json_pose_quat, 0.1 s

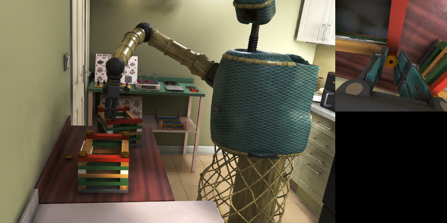R 676 -195 179, 7 0 -100, 13 99 0, 25. Base. Camera 990 1165 626, -40 -87 -29, -92 39 9
{"arm": {"position": [0.676, -0.195, 0.179], "rotation": [0.037, 0.064, 0.997, 0.000], "gripper": 0.025}, "base": [0.000, 0.000, 0.000]}

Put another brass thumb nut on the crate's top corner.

{"arm": {"position": [0.676, -0.195, 0.176], "gripper": 0.000}}
